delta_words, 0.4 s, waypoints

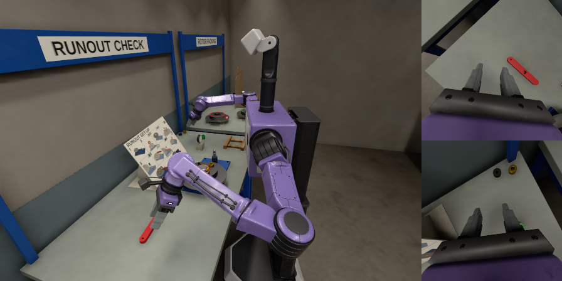R -178 565 1467, -46 86 23, 57 9 82, 46. L -203 514 491, -48 87 -14, -29 0 96, 40. Base. Camera 1551, -2 43 90, 100 4 0

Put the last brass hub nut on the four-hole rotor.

R left 42 down 90 away 131 tipaway 9 ccw 8 tipleft 5 L right 0 B500500500
